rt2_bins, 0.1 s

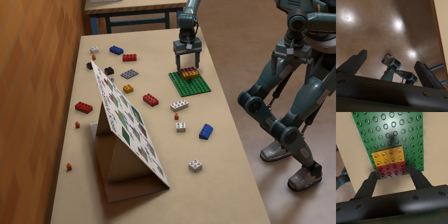R 555 -59 41, 0 -1 -100, 99 -14 0, 71. L 371 379 169, 0 1 -100, 51 -86 -1, 110. Base. Camera 1274 1438 977, -31 -76 -58, -91 41 -4

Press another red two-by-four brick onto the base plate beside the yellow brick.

0 128 128 142 128 128 128 64 128 128 128 128 128 128 0 128 128 128
